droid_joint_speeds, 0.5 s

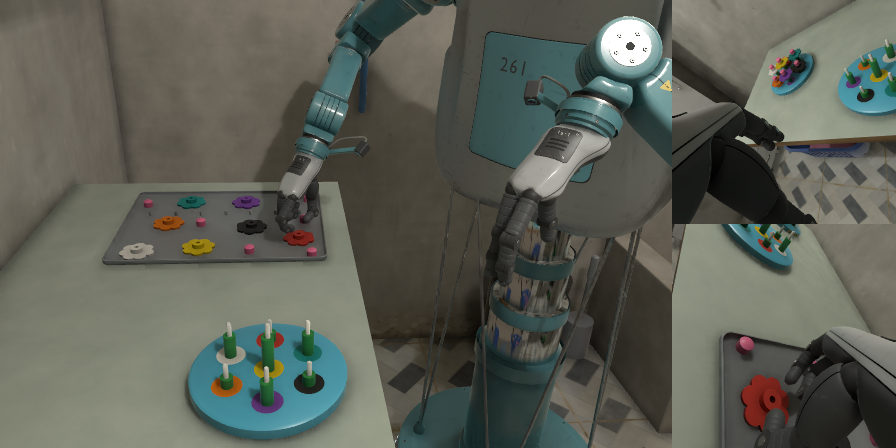R joints -40 57 1 126 17 -36 37, 284 -347 804, 1 0 -100, 99 16 1, 19, tips 17 23 106, 17 71 108, 6 43 74. L joints 37 29 -47 139 17 -113 58, 388 132 991, 0 0 -100, -100 0 0, 96, tips 15 12 123, 21 -106 124, 4 -106 125. Torso joints 353. Base. Camera 931 357 1290, -65 -61 -44, -69 72 2

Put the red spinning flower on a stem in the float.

[0.12, -0.08, -0.13, -0.12, -0.04, 0.05, -0.05, 0.80, 0.000, 0.000, 0.000, 0.000, 0.000, 0.000, 0.000, 0.000, 0.000, 0.00, 0.00, 0.00, 0.00, 0.00, 0.00, 0.00, 0.00, 0.000, 0.000, 0.000, 0.000, 0.000, 0.000, 0.000, 0.000, 0.000, 0.000, 0.000, 0.000, 0.000]
